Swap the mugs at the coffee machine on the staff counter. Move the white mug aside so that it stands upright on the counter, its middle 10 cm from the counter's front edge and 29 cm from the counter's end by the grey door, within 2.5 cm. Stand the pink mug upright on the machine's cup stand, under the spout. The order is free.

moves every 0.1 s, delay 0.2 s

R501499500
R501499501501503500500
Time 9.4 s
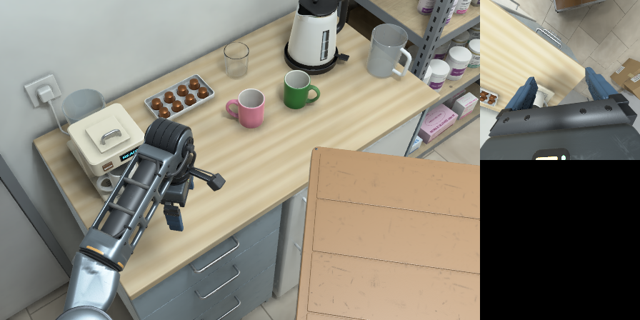C554 R466737393500600500485500401094e440693309

R502499504503508500500
R502501507506516500500
R502502511508523500500
R502503513510528501500
R503503515512532502500
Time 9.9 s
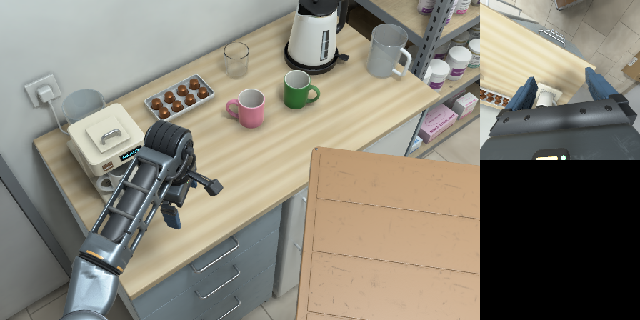C554 R467738396501600506468506406094e439697308

R502504516513534504500e496526497
R502504517513533506500e497524497
R502505517514533508500e498526498
R501505517514533509500e498528496
R501504516514532511500e499525496
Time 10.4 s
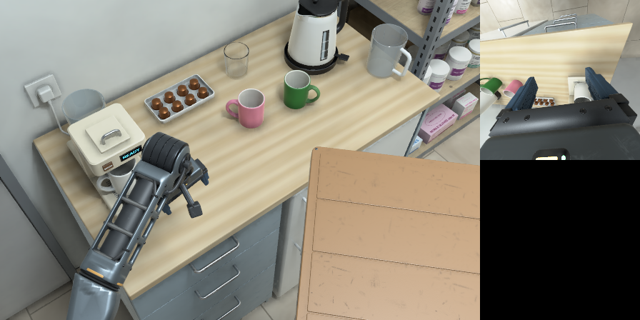C554 R467740404504596527419519444094e437710308

R501505516514531513500
R500505517515530516500
R500506517515529518500
R500506517514527519500
R499506517513526521500e501517493
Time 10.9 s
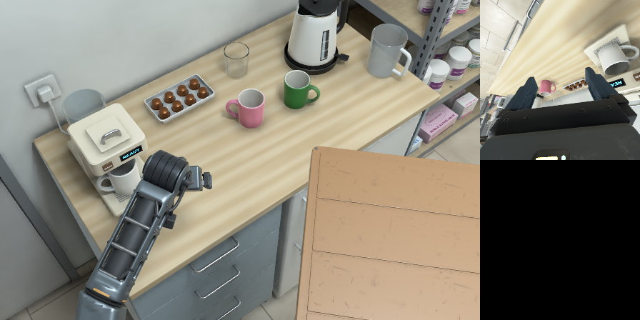C554 R467744413504588547400506498094e436724306

R498507517513525524500e502514495
R497507517513523526500e502514494
R496508517511520528500
R495510516510518530500
R494512516508515532500
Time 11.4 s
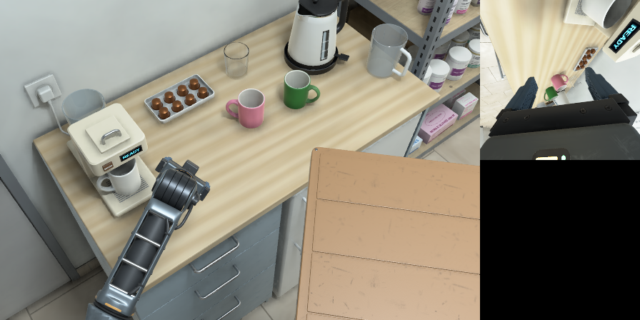C554 R465749423496573568421456543094e437734304

R491514516505511535500
R489517516501505536500
R486519514498500535500
R484522513493495535500e499489536
R482523511489491534500
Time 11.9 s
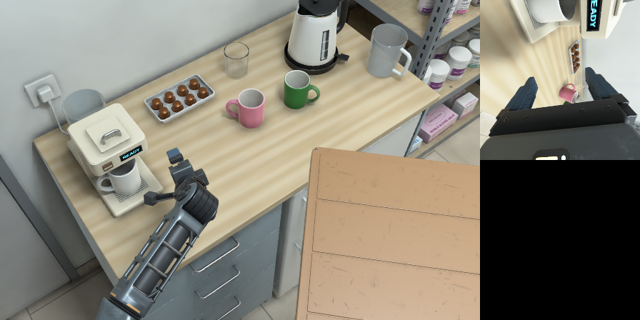C554 R460757432470557576473418551094e437737307

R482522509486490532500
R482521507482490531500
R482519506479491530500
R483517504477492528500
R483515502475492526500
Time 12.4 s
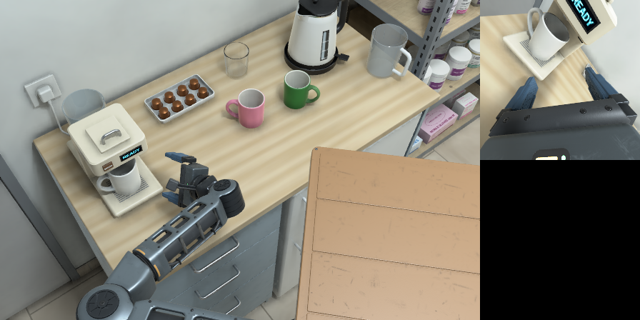C554 R451769437433545559510427568094e438730330

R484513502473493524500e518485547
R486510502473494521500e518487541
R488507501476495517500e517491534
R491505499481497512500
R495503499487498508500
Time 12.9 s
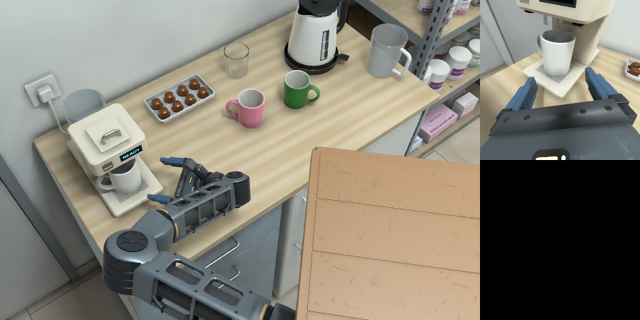C554 R441778439409527530525481595094e446722355

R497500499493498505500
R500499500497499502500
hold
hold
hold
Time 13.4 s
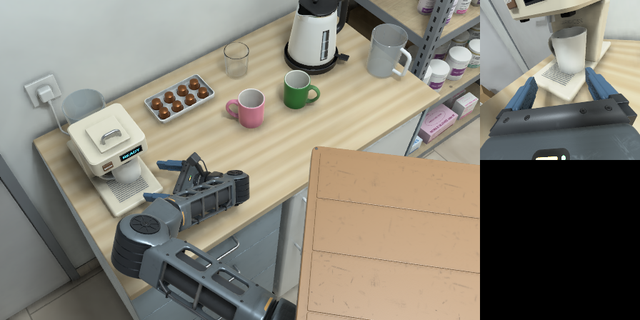C554 R439780439405522523523500597094e451720362

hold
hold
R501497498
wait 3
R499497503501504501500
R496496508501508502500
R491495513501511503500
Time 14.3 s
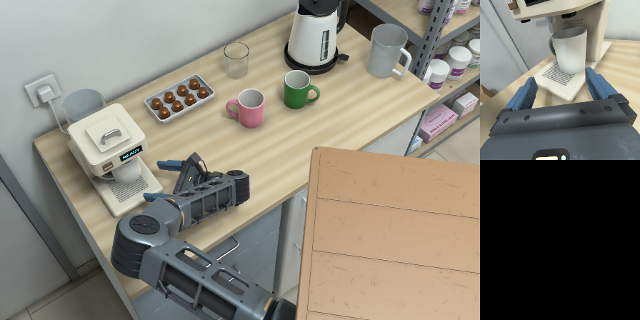C554 R439779439405522523523500597094e450720362

R485496517501512504500
R478496517501508503500
R473497515501504501500
R472498512e499497498
R474499511
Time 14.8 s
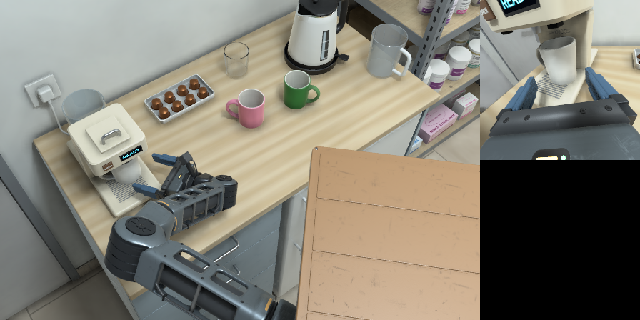C554 R433778446409517538539500592094e449717359

R480498509
R485498507
R488498505
R490498504
R494498502
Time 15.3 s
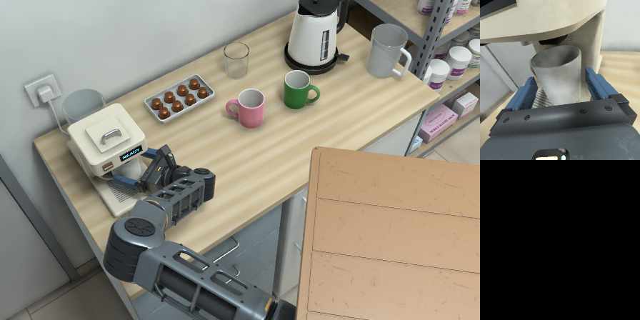C554 R419778452410516540540500592094e448717359

hold
hold
R501498499500500500460
R501498499500500500460
R501498499500500500460
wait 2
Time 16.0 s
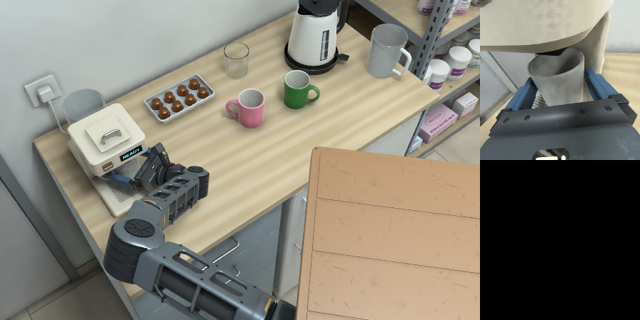C554 R415778453410517540541500591094e448717358

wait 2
R501498499500500500460
R501498499500500500460
R501498499500500500490
R501498500500500500490
R501498500500500500490
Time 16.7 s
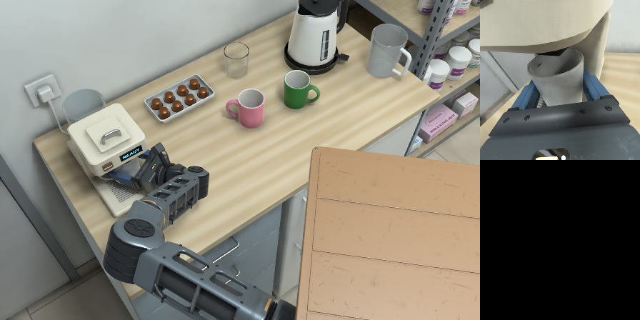C554 R415778454410517540541500591078e448717358

hold
R501498499
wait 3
R503493499
R505489497
R510488495
R517492492
R527494488500499501500e501495501
R536496484e503496505
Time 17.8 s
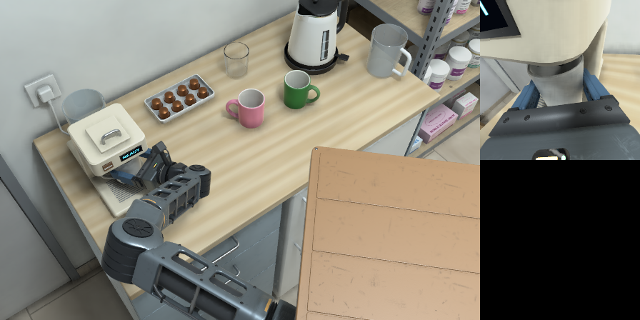C554 R418776452410517540541500591078e448715357

R544498482500502501500e502497503
R549499480500505500500e500499500
R551499479500508500500e499498498
R552498480501512501500e499496498
R551501481500515501500e499496498
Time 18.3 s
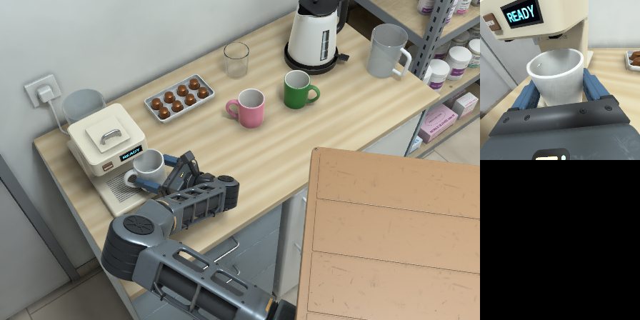C554 R438775444411517543544500590078e448713358

R550502482500516500500e501496501
R544505484500514500500
R537507487500512500500
R527507491500509500500
R518505494501505500500
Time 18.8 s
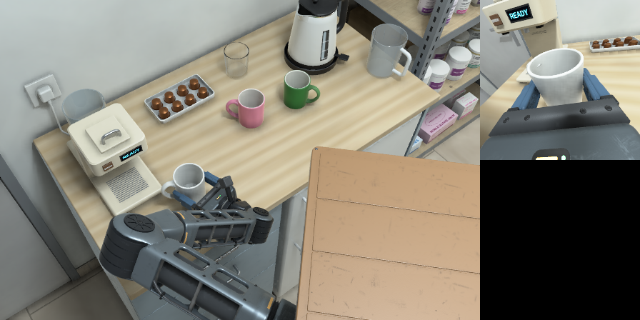C554 R464777435425517564565500576078e448712358

R509502497501502500500
hold
R501498499
hold
hold
R500503499500501501500
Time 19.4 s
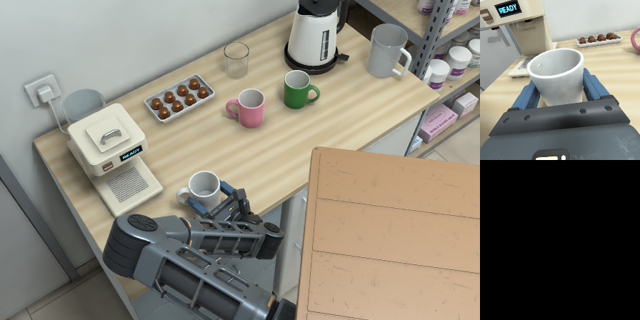C554 R472780432431516571572500570078e449715359

R500508499e497512496
R499509499e494518493
R499508499500500500516e496514494
Re498507497
R501500499
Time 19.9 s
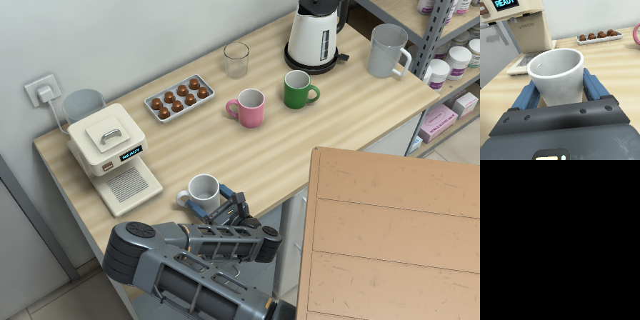C554 R471784432432516571572500569078e448719358

hold
hold
hold
hold
R501491499e496502492
R502483499e493504486
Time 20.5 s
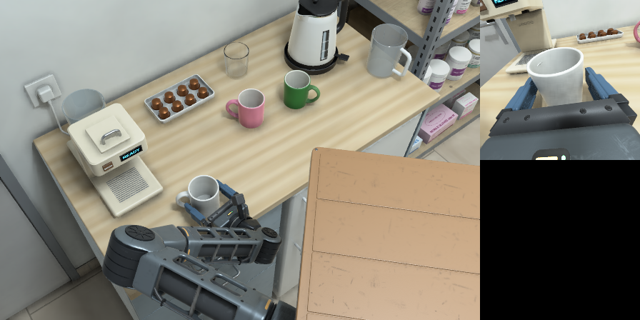C554 R471785431432516571572500569094e448721357

R502475498e493496487
R503469497
R504460497
R506457498
R515462510499501499500
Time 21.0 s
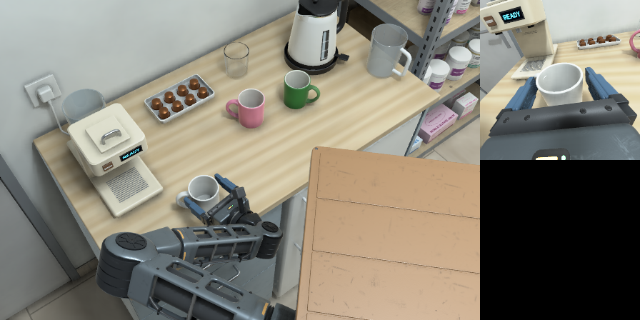C554 R472775431432516571572500569094e445719352

R524475525498501499500e513484524
R529490535498501498500e520490537
R530500538498501498500e524500540
R531504540498502498500
R531506539498502498500
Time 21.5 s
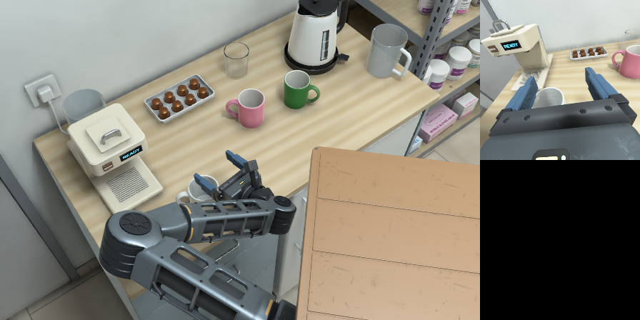C554 R481760440433520572573501568094e450708359

R531505539498502498500
R531506540498503498500
R530506540498503498500
R530505540498503498500e527507527
R530506540498503499500e528505526
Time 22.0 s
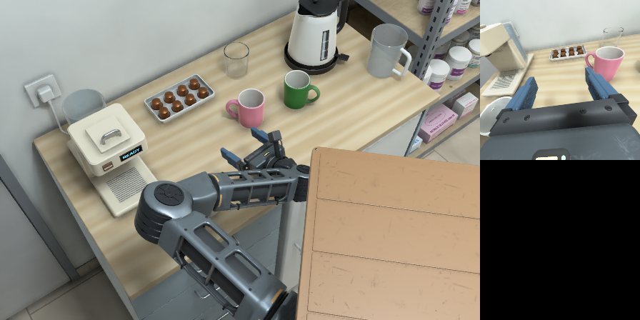C554 R497764462436525573575500566094e463714378

R528506540498504499500e527508523
R523507537498503499500e522516518
R518508533499503499500
R510507525
R503506515500501499500
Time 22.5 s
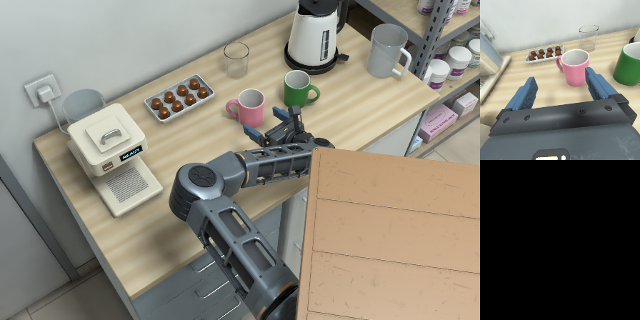C554 R512768484440530575578501562094e477720391

R500502507
R500499501500501500500
hold
hold
R499500507
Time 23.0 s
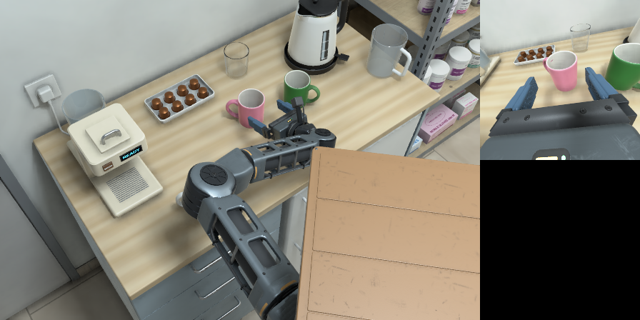C554 R514771492442531575580500561094e481723394

R497503514
R493509519
R487514521
R485517521
R486517520501500500500
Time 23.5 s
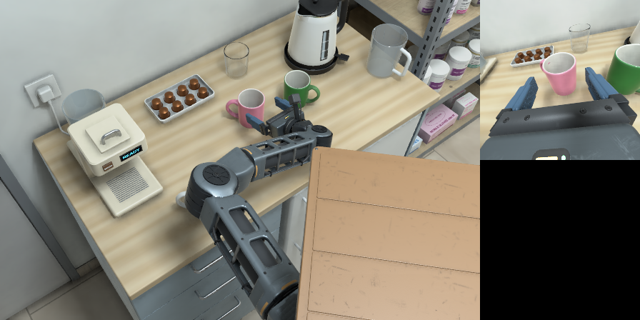C554 R512774498442531576580500561094e483725396

R489513515
R491509511500500500500
R493507508
R495506507
hold
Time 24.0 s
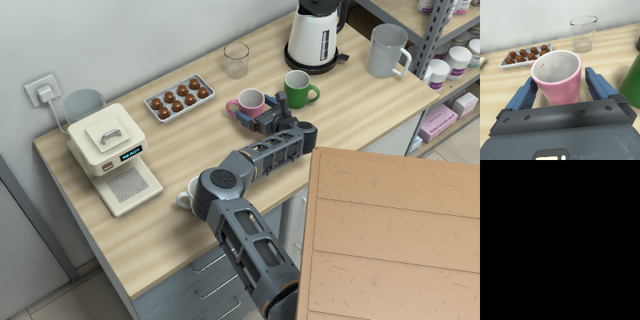C554 R505782507442531575579500561094e487732397

R500499500
hold
R500498499500500500460
R501498499500500500460
R501498499500500500460
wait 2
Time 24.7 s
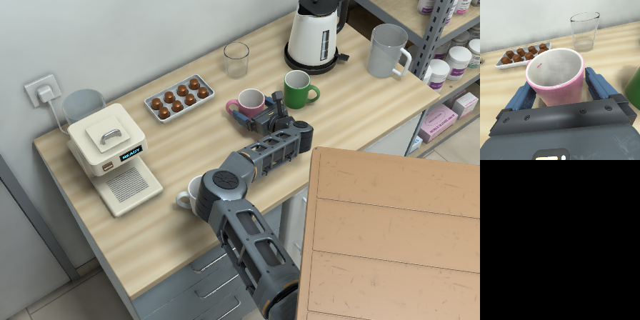C554 R503785510442531575579500561094e488733397

R501498499500500500460
R501498499500500500490
R501498499500500500490
R501498499500500500490
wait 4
R500490497
R498482494e491486496
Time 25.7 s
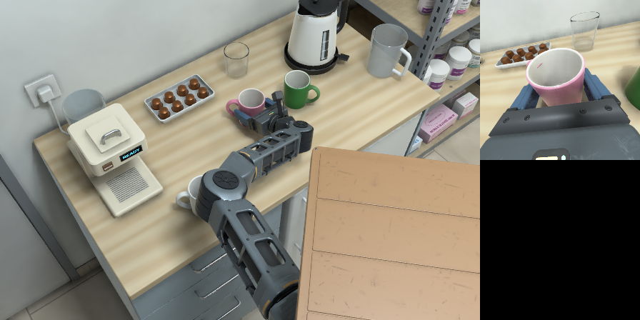C554 R503785510442531575579500561081e488733397

R492473486501501500500e481479491
R487470477501502500500
R481469468501503500500
R479471462500503500500
R476474458500503500500
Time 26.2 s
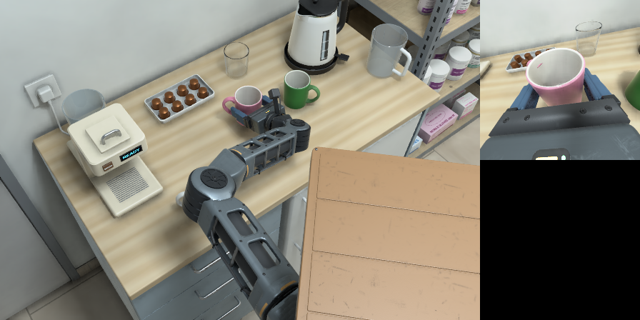C554 R500776504444531576580500559081e480726393

R476476457500503500500e463475463
R475477457501503501500
R476479457500503501500
R475482457500503500500
R473482456500503500500
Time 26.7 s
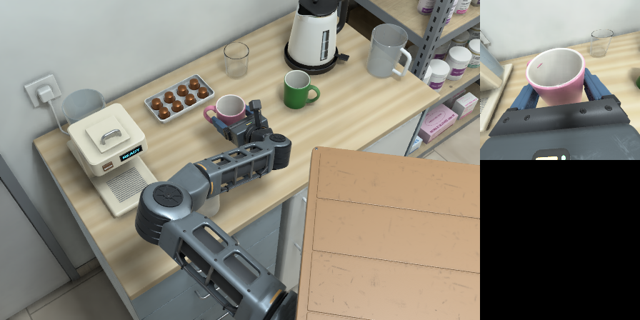C554 R487763482448531580584499554081e459713374

R471484456501503500500e475480449
R471486457501503500500
R469488458
R468489459500502501500
R467492460
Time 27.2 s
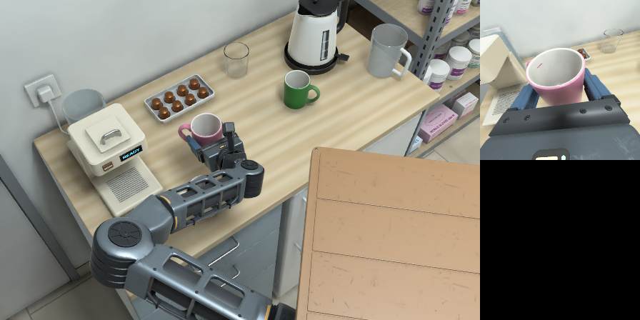C554 R474756461453531583587499550081e445703348

R465495460500501500500
R464498461
R463501462
R463505465e499501449
R463511467e500507452
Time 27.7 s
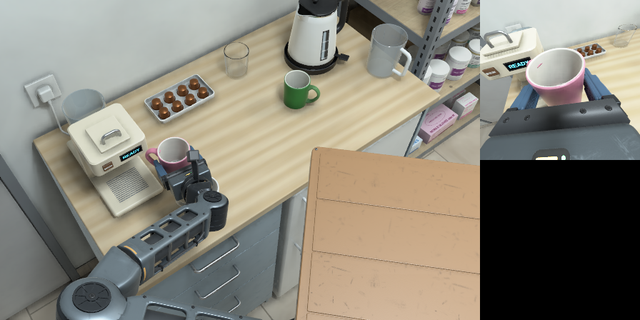C554 R454753437455531584588499547081e439698317

R465520472e500518461
R469528478e499527469
R477531487e498530481
R485529495e498530494
R493524501e498526501
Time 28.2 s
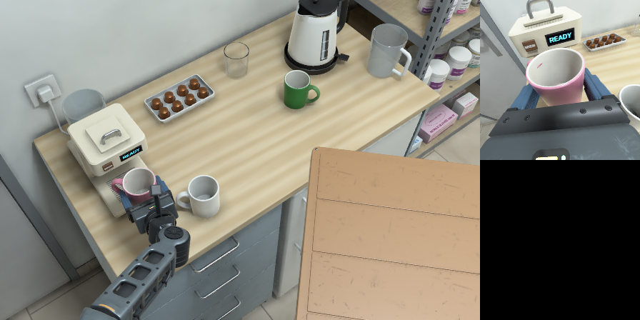C554 R434763421455531584588499547081e439705294

R498517502e498517501
R500507502e499509501
Re500503502
R501499500
hold
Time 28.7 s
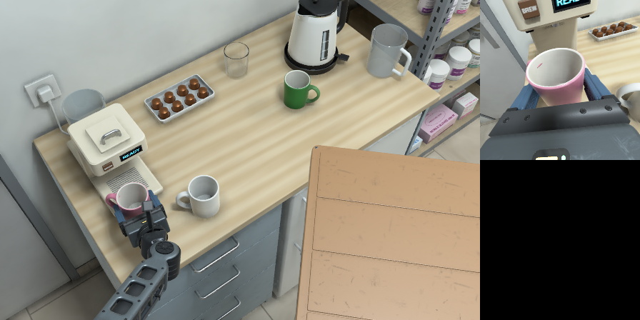C554 R429775420455531584588500547081e438717292

hold
hold
R501498500
R501498501
hold
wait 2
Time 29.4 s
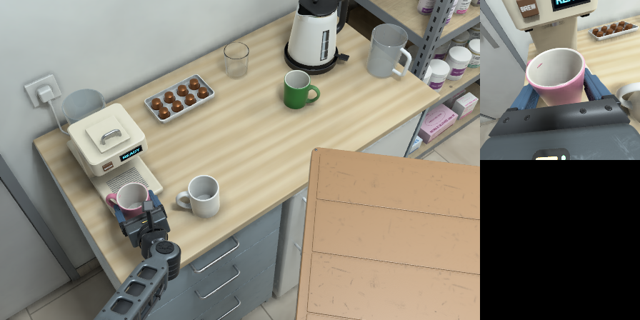C554 R429775421455531584588500547081e438717293

R498498506
R494498514
R491498522
R490498525
R489498526500500501500
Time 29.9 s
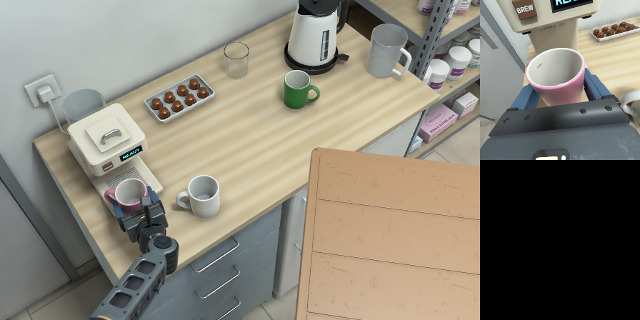C554 R427775425455531584588499547081e437717295

R489498526
R489498527
R489498526
R491498522
R493499516
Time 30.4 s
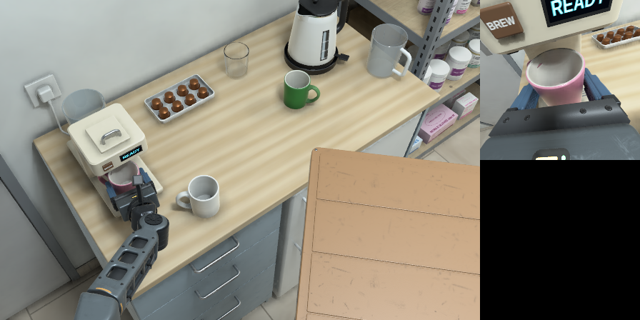C554 R421775440455531584588500547081e436718308

R495501511
R498504507
R500506503
R500507501500501500513
R500504500
